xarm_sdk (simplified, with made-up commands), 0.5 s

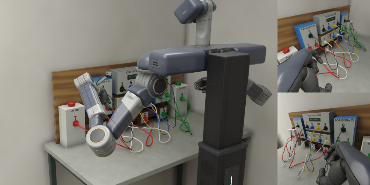R 447 -391 265, -9 73 -68, 92 32 23, 13, tips 17 27 106, 17 67 107, 6 43 74, -10 40 66, -22 39 60. L 380 235 295, -9 -54 -84, -92 36 -14, 40, tips 15 -9 115, 15 -84 116, 6 -44 74, -10 -40 66, -21 -39 59. Base. Camera -967 939 769, 81 -52 -26, -54 -84 1
right.set_servo_cartesian([446.9, -390.6, 264.9, 161.6, -44.3, 122.3])
right.set_gripper_position(115)
right.move_thumb(16.9, 27.2, 106.5)
right.move_index(17.3, 67.0, 107.4)
right.move_middle(6.0, 43.3, 74.3)
right.move_ring(-9.6, 40.1, 65.6)
right.move_little(-21.5, 39.3, 59.6)
left.set_servo_cartesian([379.6, 235.1, 294.6, -170.8, -32.2, -116.3])
left.set_gripper_position(352)
left.move_thumb(14.9, -9.3, 115.4)
left.move_index(15.4, -84.4, 116.5)
left.move_middle(6.5, -43.6, 74.0)
left.move_ring(-10.1, -40.0, 65.9)
left.move_little(-21.1, -39.1, 59.4)
base.move(0.0, 0.0, 0.0)

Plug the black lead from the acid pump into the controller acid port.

finish()
